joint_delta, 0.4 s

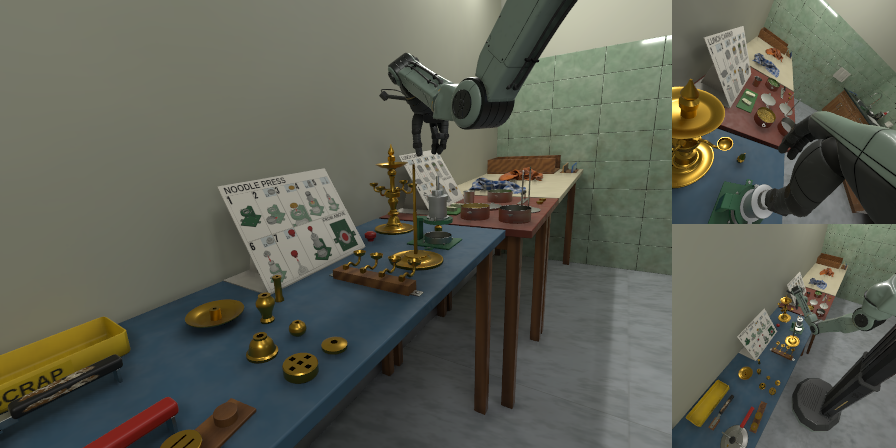R joints 30 34 84 -36 -103 62, 569 -412 303, 1 0 -100, -25 -97 -1, 60, tips 19 17 149, 30 96 150, 8 96 150, -13 48 80. Torso joints 765. Base. Camera 23 646 357, 66 -72 -23, -75 -66 -8

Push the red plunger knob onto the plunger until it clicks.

R499499503498497499501t500500500i500500500m500500500r500500500 B552504587
